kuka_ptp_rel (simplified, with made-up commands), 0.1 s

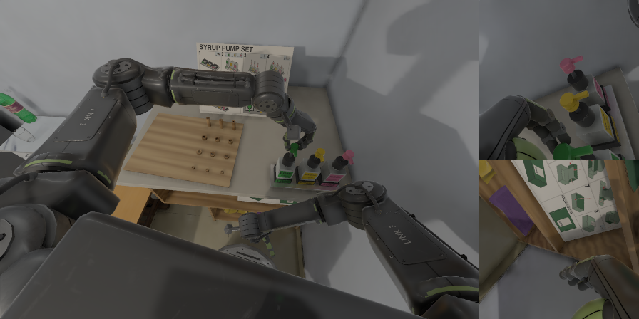R joints 56 2 -126 92 -135 94 -83, 241 -77 687, -36 -56 -75, 91 -4 -40, 96, tips 15 -12 123, 21 106 124, 4 106 125, -13 107 122, -28 104 102. L joints 85 25 -90 103 72 -54 24, 455 -49 998, -2 -2 -100, -51 86 -1, 18, tips 15 -29 124, 24 -63 125, 6 -61 125, -10 -43 55, -22 -42 51. Torso joints 466. Base. Head 16 56. Camera 92 20 1422, 53 15 -83, 28 -96 0

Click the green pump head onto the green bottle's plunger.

L: PTP_REL {A1 -0.16, A2 0.08, A3 -0.09, A4 0.19, A5 -0.28, A6 0.08, A7 0.18}
L: GRIP(3.3)
